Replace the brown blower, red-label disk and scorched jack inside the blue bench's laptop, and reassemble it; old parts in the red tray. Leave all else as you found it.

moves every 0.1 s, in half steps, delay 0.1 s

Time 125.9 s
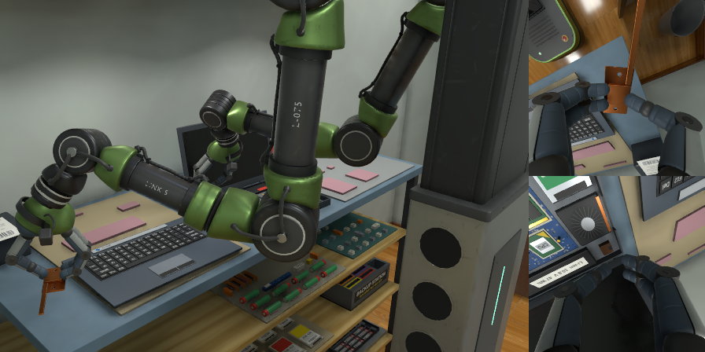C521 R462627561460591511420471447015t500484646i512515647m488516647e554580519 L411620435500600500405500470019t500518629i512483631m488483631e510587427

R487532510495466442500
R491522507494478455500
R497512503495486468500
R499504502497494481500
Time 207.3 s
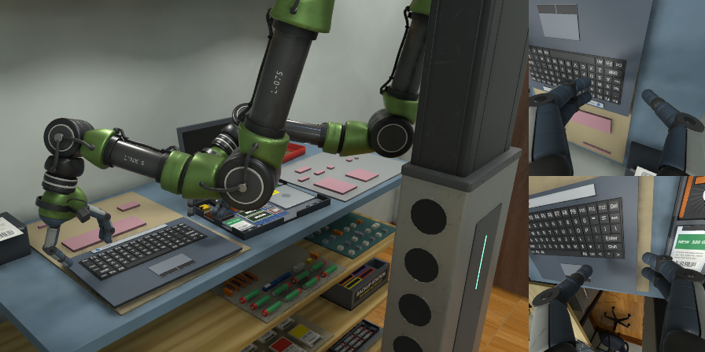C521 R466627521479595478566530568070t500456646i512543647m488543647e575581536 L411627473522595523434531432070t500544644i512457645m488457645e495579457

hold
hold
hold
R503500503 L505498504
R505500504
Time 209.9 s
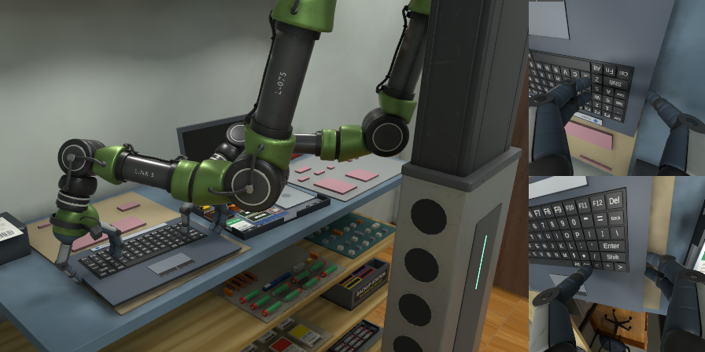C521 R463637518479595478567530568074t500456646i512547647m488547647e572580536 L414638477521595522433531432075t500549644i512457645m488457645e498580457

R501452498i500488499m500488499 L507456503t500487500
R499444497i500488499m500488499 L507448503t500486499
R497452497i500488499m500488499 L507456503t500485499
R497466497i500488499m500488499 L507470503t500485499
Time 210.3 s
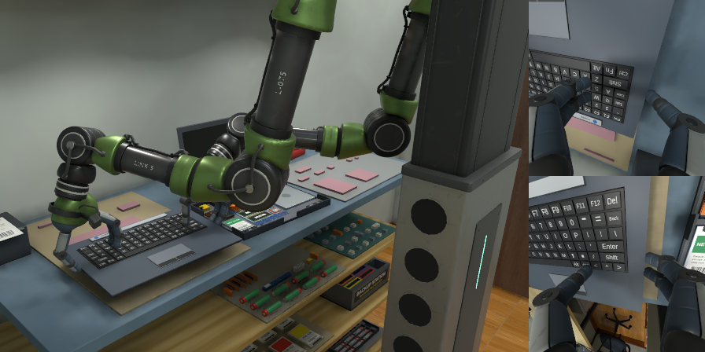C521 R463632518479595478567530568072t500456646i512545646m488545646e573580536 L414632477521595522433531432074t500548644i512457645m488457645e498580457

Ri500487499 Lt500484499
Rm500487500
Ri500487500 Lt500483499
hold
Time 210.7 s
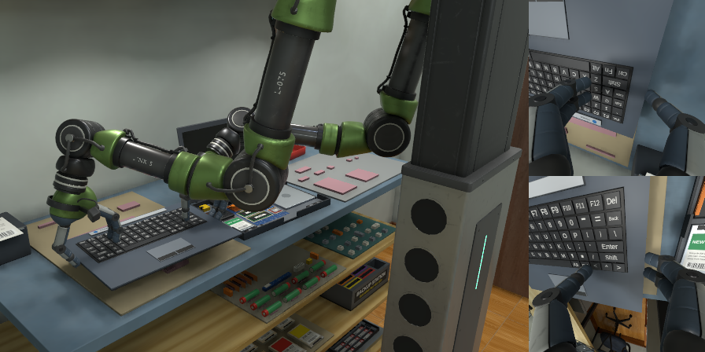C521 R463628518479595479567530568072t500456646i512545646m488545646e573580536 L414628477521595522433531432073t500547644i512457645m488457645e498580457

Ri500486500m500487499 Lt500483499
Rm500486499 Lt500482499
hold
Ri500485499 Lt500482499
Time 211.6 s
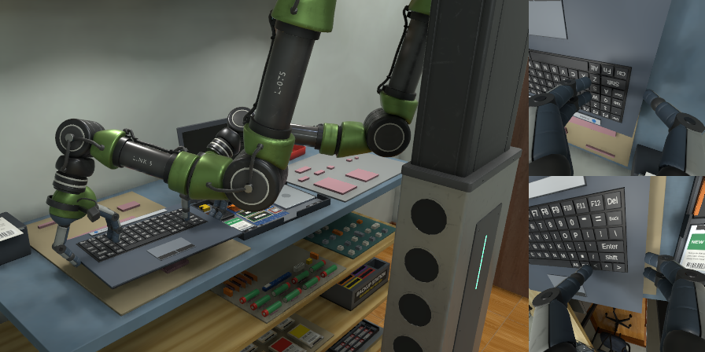C521 R463628519479595479567530568072t500456646i512545647m488545647e573580536 L414628477521595522433530432071t500545644i512457645m488457645e498580457

R552492563i500483498m500484498 L565498575t500481498
R569492583m500484498 L582498597501502498500
R578494593499502504500 L591498608
R580494598i500483499m500484499 L594500612
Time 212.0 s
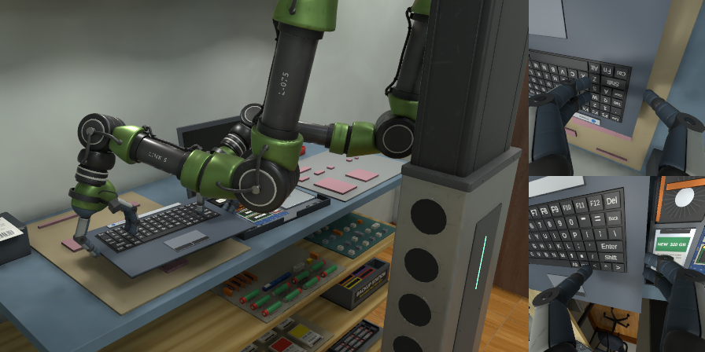C521 R472628530479595479567530568071t500456646i512544646m488544646e580581537 L422628488521596521433530432071t500545644i512457645m488457645e502581458

R580494598 L594500612503502497500
R580494598499502502500 L594500612
R581494596 L594500612503502497500t500480498
R580496598m500483498 L594500612
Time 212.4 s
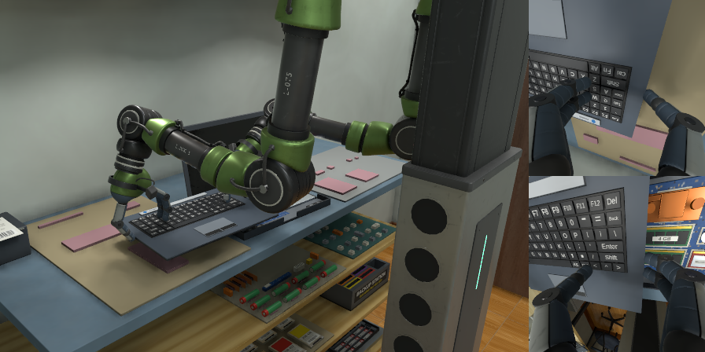C521 R487628547478595479568530567071t500456646i512544647m488544647e589582535 L436628505520596521432529433071t500545644i512457645m488457645e508581458

R580496598i500482498 L594500612503502497500
R580496598 L594498612
R581494596497500501500 L594498612
R582496597m500482498 L594498612501502496500t500479498
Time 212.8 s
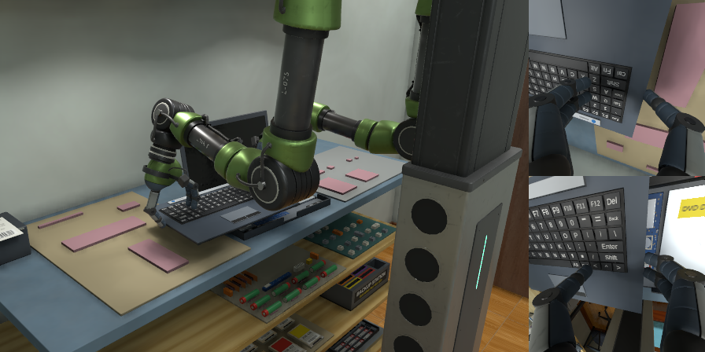C521 R501628564478595479568530566071t500456646i512544647m488544646e592582533 L450628523520596521432529433071t500545644i512457645m488457645e509581460

R582496597499502502500 L594500612
R581496596i500481498 L594498612503504497500
R576500590 L590502606
R567506582 L580506598
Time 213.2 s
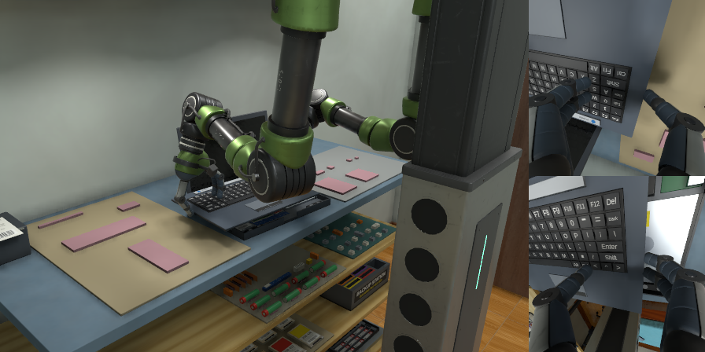C521 R515628581478595479569531565071t500456646i512544646m488544646e591582534 L464629540521596520431529434071t500545644i512457645m488457645e508581466

R549520560 L563518576t500478497
R527530536m500482498 L540530552
R510530513 L523528528
L514518514
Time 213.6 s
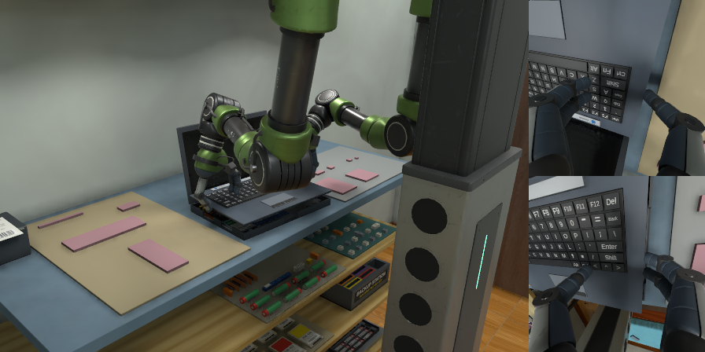C521 R524632592478595479569530565070t500456646i512544646m488544646e589582538 L473632551521596520431529434071t500545644i512457645m488457645e508580472

Ri500481498m500481498
R495498491499500502500
R495498491 Lt500478497
L508496507
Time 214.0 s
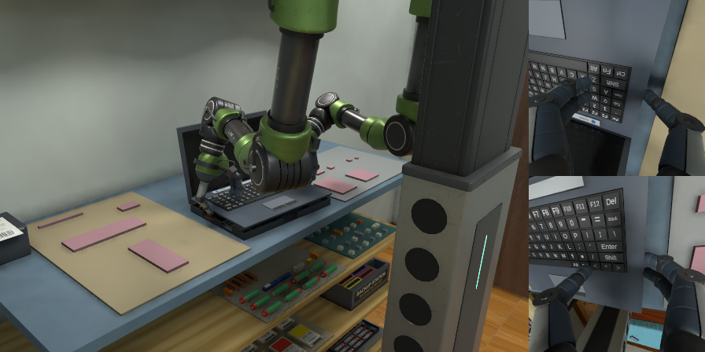C521 R524633592478595480570530565070t500456646i512544646m488544646e589582538 L473634551521596521431529434071t500545644i512457645m488457645e508579472

R493500491 L506498507
R491504490i500480498 L504502506
R489508489 L504508506t500478497
R491510490 L504510506
R491510490 L506510507
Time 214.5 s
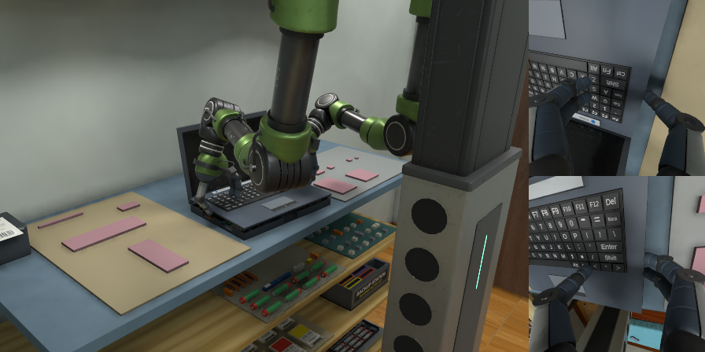C521 R524634592478595480570530565070t500456646i512543646m488544646e588582538 L473635551521596521431530434070t500545644i512457645m488457645e508579472

R493508491 L508508507t500477497
R495506491m500481499
R496504494m500480499 L512502509
R497502497 L513502511
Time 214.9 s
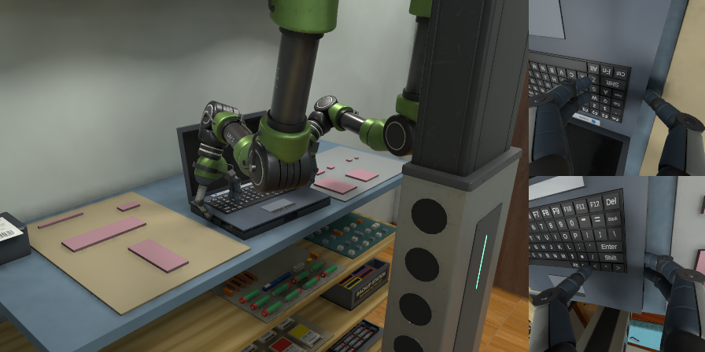C521 R524636592478595480570530565070t500456646i512543646m488543646e588582539 L472637551521596520431529434070t500544644i512457645m488457645e508579473

R494500498 L510502513
R491500494 L506500511
R488498491m500481498 L503498508
R489498489
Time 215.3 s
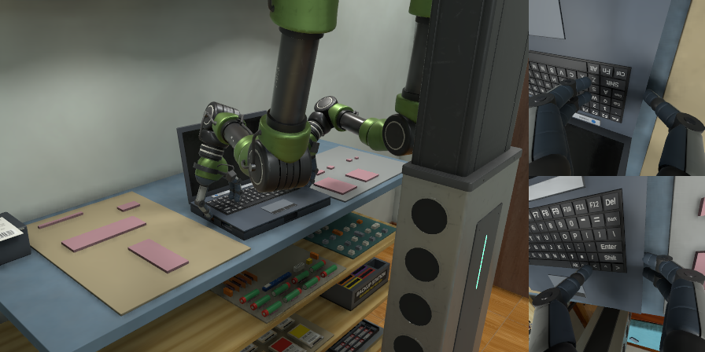C521 R524636593478596480570530565070t500456646i512543647m488543647e588582539 L473637552521596520431529434070t500544644i512457645m488457645e507579473

R492498488 L507498505
R496498488 L510498506
hold
Ri500481498m500481497
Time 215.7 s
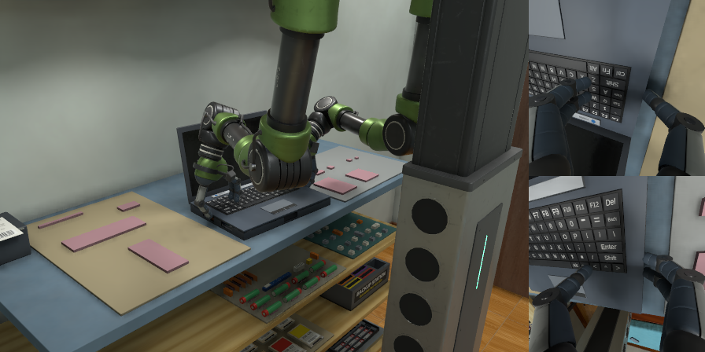C521 R524636593478596480570530565070t500456646i512543647m488543647e588582539 L472637552521596520431529434070t500544644i512457645m488457645e507579473

hold
hold
R500498496 L504498500
R506498502 L498498495
R512498507 L492498488
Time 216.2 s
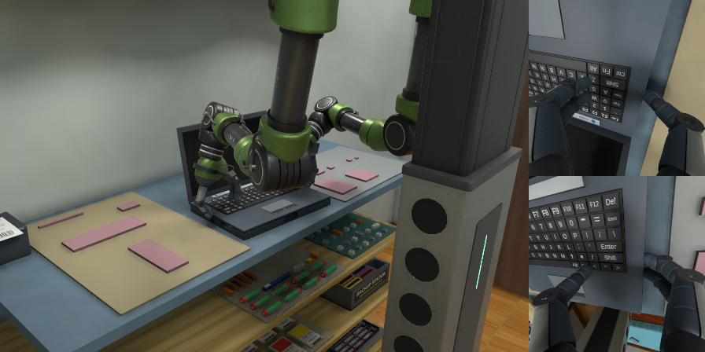C521 R524636593478596480570530565069t500456646i512542647m488543646e588582539 L472637552521596521431529434070t500544644i512457645m488457645e508579473

R515498510i500484498 L486496486
R516496513m500487499 L487494484t500484498
R515492512i500492499m500492499 L488492487t500490499
R509486506i500497500m500497500 L492484493t500496500
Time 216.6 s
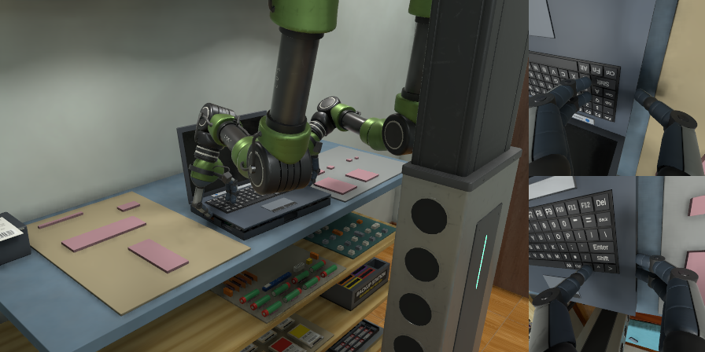C521 R526636595478595479569531565060t500456646i512533646m488533645e588582540 L470637550522595521431530434058t500532643i512457645m488457645e507580471

R502478501i500504501m500503501 L499478497t500501500
R488476497i500512501m500512501 L516474498t500511501
R474478496i500513501m500514501 L533474498t500515501
R465484486i500510500 L543480506t500514501
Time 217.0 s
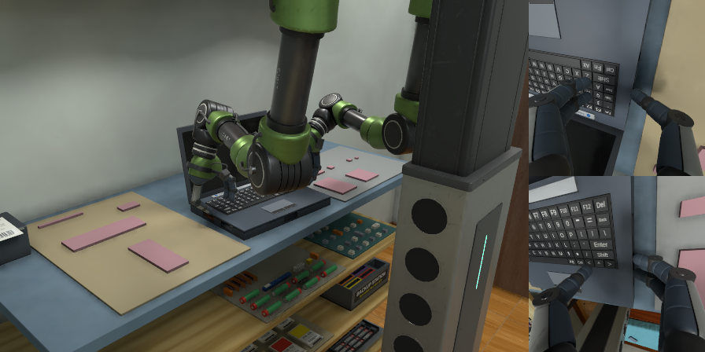C521 R527634596477595479569531565059t500456646i512532646m488532646e588582541 L470634549522595522431531435056t500530643i512457645m488457645e508580471

R465490475 L543488517
R470498473i500503500 L534498522
R479504477 L525506518
R489510485m500501500 L513510510
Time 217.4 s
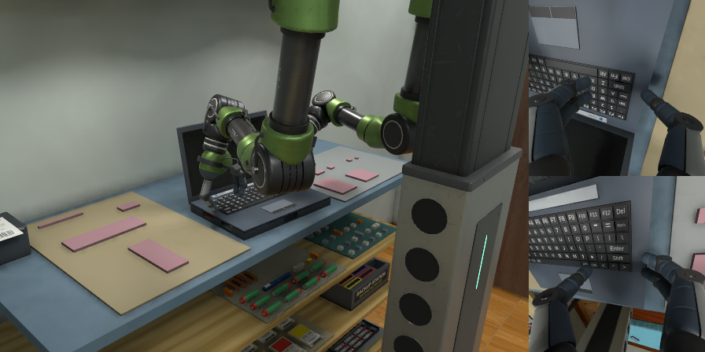C521 R521632594478595479569531565069t500456646i512542646m488542647e587582541 L476632550522595522431531435069t500543644i512457645m488457645e509580471

R497512490 L507512503
R502510494 L503510497
R504508495 L504508495
R505508493 L505508493
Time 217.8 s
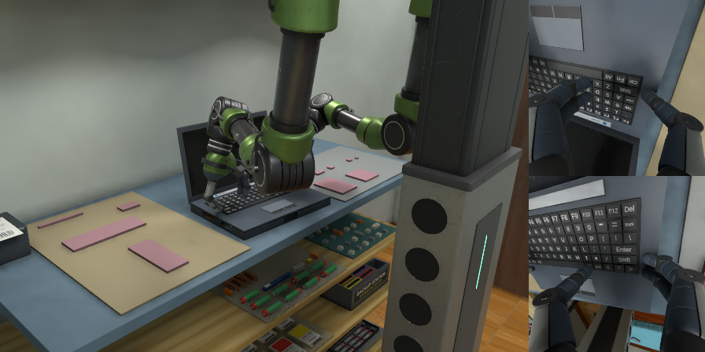C521 R519634592477595479569531565069t500456646i512543646m488542646e587582540 L478634552522595521431531435069t500543644i512457645m488457645e509580471

R505508493 L507510494t500501500
R506510491 L507512492t500502500
R506512491m500502501 L507512492
R506512491i500502501 L507514492
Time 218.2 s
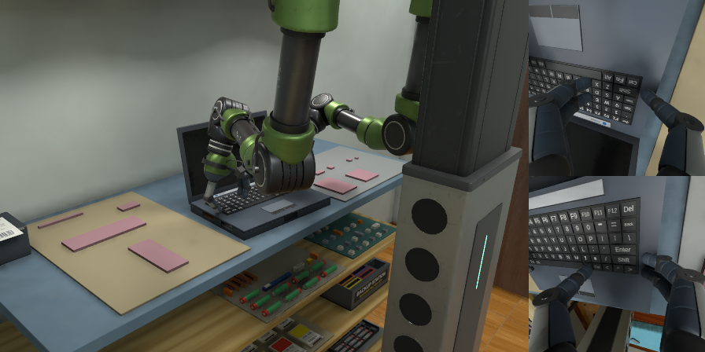C521 R520634591478595480569530566068t500456646i512542646m488541646e588582540 L478634552521595521430530435069t500543644i512457645m488457645e509580471

R506514491i500503501m500503501 L507514492
R506516490m500504501 L507516492t500503501
Ri500504501
R506516490m500505501 L507518492
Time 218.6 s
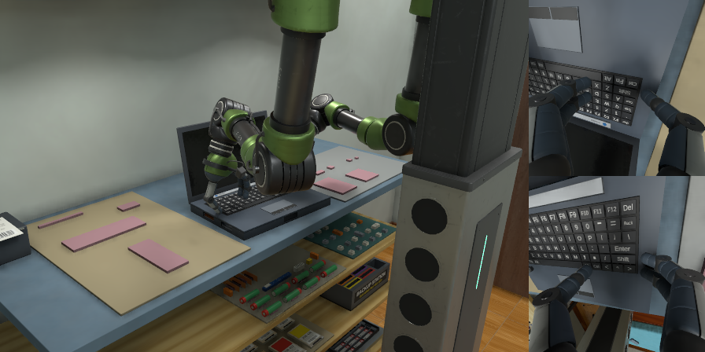C521 R520634591478596481569530566068t500456646i512541646m488541646e588582539 L478634552520596521430529435068t500543643i512457645m488457645e510580471

Ri500505501 Lt500504501
Rm500506501 Lt500505502
Ri500506501 L507516492
Rm500507502
Lt500506501
R506514491i500507501m500508502 L507514492
R506508491 L507508492t500507501
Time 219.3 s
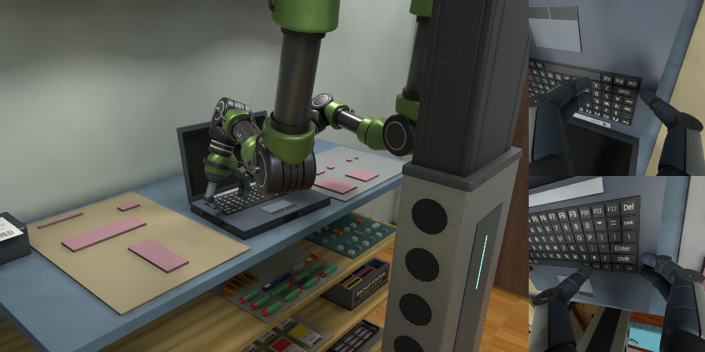C521 R520634591478596481569529567068t500456646i512541646m488541646e588582539 L478634552520596521430529435068t500542644i512457645m488457645e510580471

R505500493i500507501m500509501 L507500494
R505492493 L505492493t500507501
R517474496497504503500t500492500i500515500m500517500 L502474484t500516502i500492502m500492502
R534452500499510504500t500490500i500518499m500520499 L497452464504500500500t500518501i500490502m500490502
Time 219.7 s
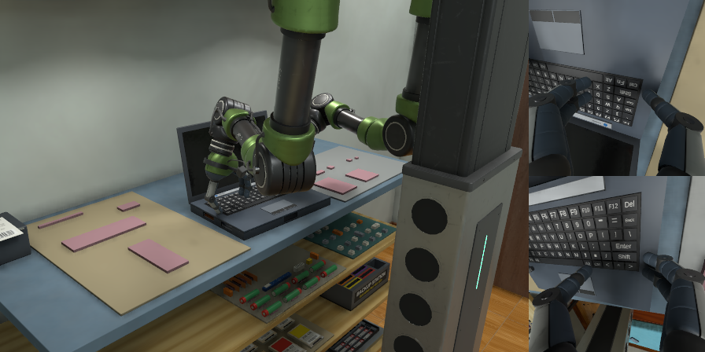C521 R520633590478595480569530566073t500456646i512546647m488545647e588582539 L479634552521595521430530435073t500547645i512457645m488457645e510580471

R561432504502516505500i500509499m500511499 L492432439507504503500t500510500m500492501
R587424504504520506500i500499499m500499499 L490424410509506506500t500499499
R595428505506518507500t500498500i500495500m500494500 L489430401507504505500t500494500
R585440503505516504500i500496500m500494500 L491442413505504504500t500495500
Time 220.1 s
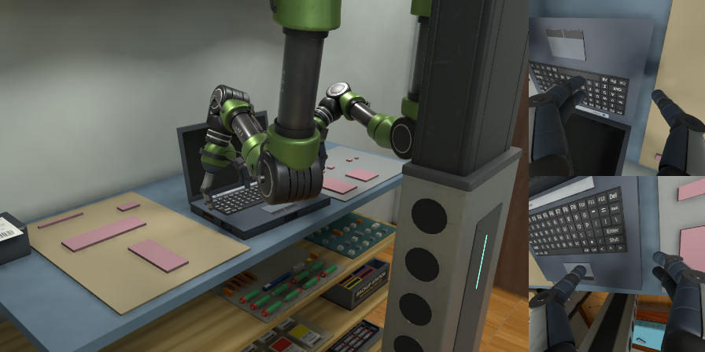C521 R531623591473595483574531560093t500447646i512556646m488558647e591582533 L478623541520595524428531437093t500558646i512448647m488448647e512581463

R559460504504510501500 L493460441504502501500
R531480503 L495480470
hold
hold
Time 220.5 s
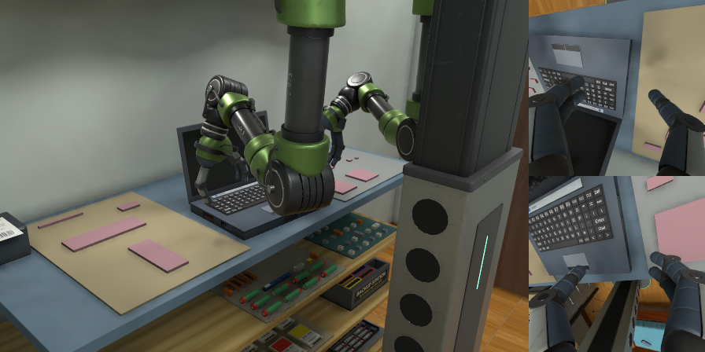C521 R540616592471595487577531556091t500446646i512554647m488553647e592582527 L476616532519595526428532439090t500555646i512448647m488447647e516582454

R501500498500500500500
hold
R501498496 L503498497
hold
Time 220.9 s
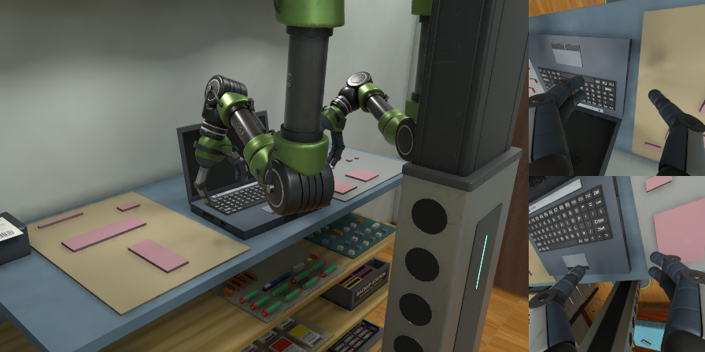C521 R540616592471595487577531556091t500446646i512554647m488553647e592582527 L476617532520595526428532439090t500554646i512448647m488447647e516582454

R501498498
hold
hold
hold
hold
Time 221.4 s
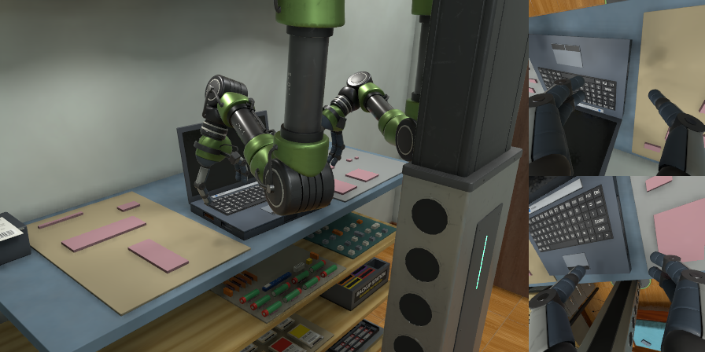C521 R540616592471595487577531556091t500446646i512554647m488553647e592582527 L476616532520595526428532439090t500554646i512448647m488447647e516582454

hold
hold
hold
hold
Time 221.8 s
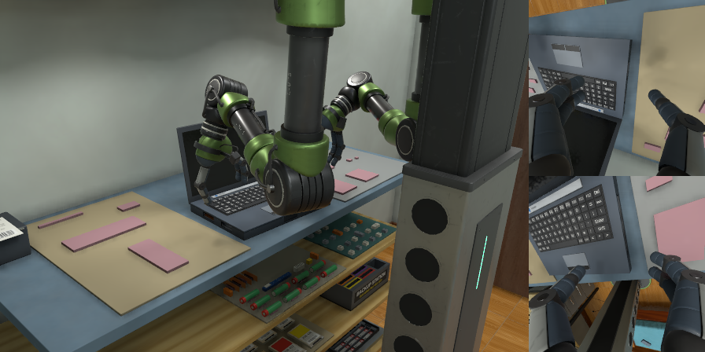C521 R540616592471595487577531556091t500446646i512554647m488553647e592582527 L476616532520595526428532439090t500554646i512448647m488447647e516582454

hold
hold
hold
hold
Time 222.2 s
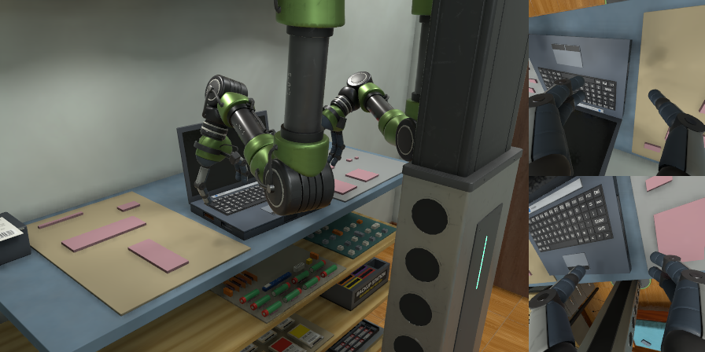C521 R540616592471595487577531556091t500446646i512554647m488553647e592582527 L476616532520595526428532439090t500554646i512448647m488447647e516582454

done
